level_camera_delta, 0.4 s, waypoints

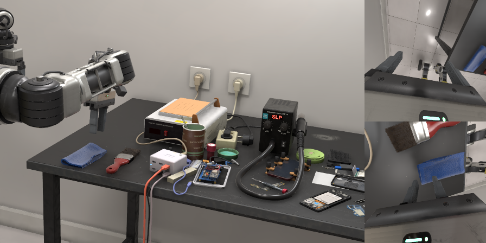R -230 618 1742, -6 99 -12, -39 -14 -91, 36. L -530 515 1810, 0 100 0, 94 0 -34, 110. Camera 1447, 2 32 95, 100 -5 0

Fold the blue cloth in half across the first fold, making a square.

R499509501499503500500 L500500500
